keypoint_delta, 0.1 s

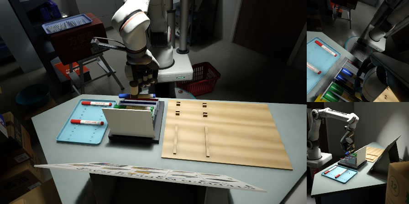R -95 484 541, -6 92 -39, 12 40 91, 2, tips 24 49 155, 26 81 156, 9 64 91, -14 60 81, -31 58 74. Base. Camera 593, -5 69 72, 100 7 0

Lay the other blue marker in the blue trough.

R499501500502501503501498495t501503499i501496498m500499501r500499500l500500500 B500500500
